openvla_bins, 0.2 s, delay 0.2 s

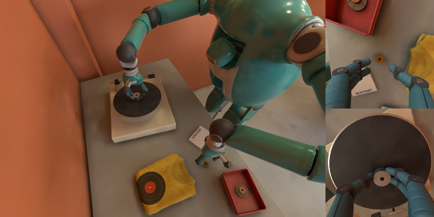R -125 -62 780, 5 62 78, -99 -9 14, 25, tips 0 -18 145, 12 21 146, -12 26 146. L 186 210 655, 5 62 79, -89 39 -25, 39, tips 0 29 146, 12 -28 146, -12 -28 147. Base. Camera 1447, -5 -63 -78

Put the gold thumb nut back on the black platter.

128 131 131 128 128 128 19 128 128 128 128 128 128 128 128 128 128 128 128 128 128 128 80 128 128 128 128 128 128 128 128 128 128 128 128
